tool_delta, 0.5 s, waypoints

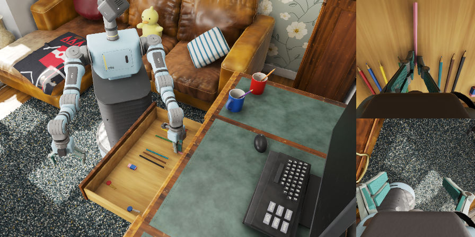R -509 1072 758, -6 100 -5, -99 -7 -11, 120. L -10 1120 874, 1 100 -6, -55 -4 -84, 6. Camera 1139, 0 72 70, 100 0 0

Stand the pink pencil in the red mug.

R500500500 L479522457498515565494
